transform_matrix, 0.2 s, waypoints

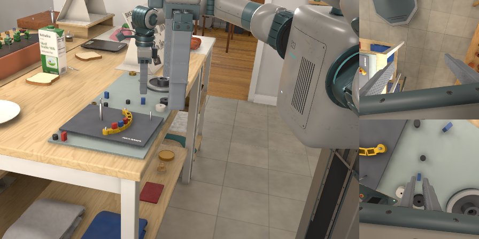R 499 -423 69, 0 0 -100, 3 -100 0, 19. L 459 242 353, 0 0 -100, 0 100 0, 128. Base. Camera 514 784 565, -12 -88 -45, -99 9 7
right matrix: 1.000 0.031 -0.002 0.499 0.031 -1.000 0.004 -0.423 -0.002 -0.004 -1.000 0.069; gripper: 0.019
left matrix: -1.000 -0.002 -0.001 0.459 -0.002 1.000 0.001 0.242 0.001 0.001 -1.000 0.353; gripper: 0.128
base: 0.000 0.000 0.000

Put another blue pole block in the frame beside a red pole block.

right matrix: 1.000 0.031 -0.002 0.499 0.031 -0.999 0.005 -0.423 -0.002 -0.005 -1.000 0.058; gripper: 0.022
left matrix: -1.000 -0.002 -0.002 0.459 -0.002 1.000 0.000 0.242 0.002 0.000 -1.000 0.353
